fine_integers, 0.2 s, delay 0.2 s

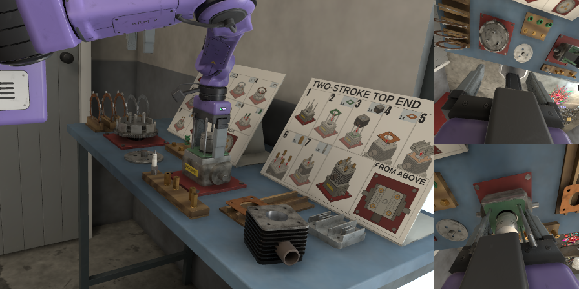R 514 -124 90, 0 0 -100, -6 -100 0, 78. L 488 204 304, 0 0 -100, 0 -100 0, 94. Base. Camera -61 -867 371, 61 75 -28, 79 -61 8
51360,-12413,9011,-31390,961,-29,7775,48771,20357,30393,31408,-24,14,9400,0,0,0

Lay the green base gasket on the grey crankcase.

51384,-12430,10613,-31380,961,-36,8677,48760,20366,30404,31409,-23,14,9400,-10,1,-1
